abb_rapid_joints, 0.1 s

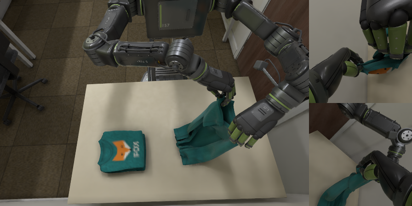R joints 98 16 -76 83 98 -55 -23, 514 108 255, 28 20 -94, 4 98 22, 0, tips 10 52 118, 20 56 125, 2 60 127, -13 52 122, -27 53 109. L joints 90 28 -57 61 90 -76 -38, 643 139 253, 24 -3 -97, -41 90 -12, 0, tips 13 -47 121, 22 -57 125, 3 -59 125, -13 -54 122, -28 -55 109. Torso joints 279. Base. Camera 781 -94 780, -44 -3 -90, 3 100 -4
T_ROB_R: MoveAbsJ [97.7,16.2,-75.9,83.2,98.1,-55.2,-22.9], vmax, fine, tool0;
T_ROB_R: g_MoveTo 0.0;
T_ROB_R: Set_thumb [9.7,52.4,117.9];
T_ROB_R: Set_index [20.2,55.8,124.6];
T_ROB_R: Set_middle [2.2,59.8,126.6];
T_ROB_R: Set_ring [-12.8,51.6,122.1];
T_ROB_R: Set_little [-27.4,53.4,109.2];
T_ROB_L: MoveAbsJ [90.2,28.0,-56.8,61.4,89.7,-76.4,-37.6], vmax, fine, tool0;
T_ROB_L: g_MoveTo 0.0;
T_ROB_L: Set_thumb [12.9,-46.9,121.2];
T_ROB_L: Set_index [21.6,-57.5,124.9];
T_ROB_L: Set_middle [2.8,-59.4,125.1];
T_ROB_L: Set_ring [-12.7,-53.6,121.6];
T_ROB_L: Set_little [-27.8,-55.2,109.1];
Set_torso [278.8];
Set_base [0.0,0.0,0.0];

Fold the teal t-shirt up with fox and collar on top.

T_ROB_R: MoveAbsJ [99.0,18.2,-73.8,83.1,99.2,-56.7,-23.7], vmax, fine, tool0;
T_ROB_R: Set_thumb [20.5,77.8,101.4];
T_ROB_R: Set_index [19.9,33.7,113.5];
T_ROB_R: Set_middle [5.1,44.4,118.9];
T_ROB_R: Set_ring [-12.7,51.2,122.0];
T_ROB_R: Set_little [-27.3,53.4,109.2];
T_ROB_L: MoveAbsJ [93.3,24.6,-57.0,58.0,88.3,-76.7,-36.5], vmax, fine, tool0;
T_ROB_L: Set_thumb [20.9,-80.5,99.2];
T_ROB_L: Set_index [19.7,-36.3,115.2];
T_ROB_L: Set_middle [4.4,-46.2,119.3];
T_ROB_L: Set_ring [-12.7,-53.5,121.6];
T_ROB_L: Set_little [-27.7,-55.2,109.1];
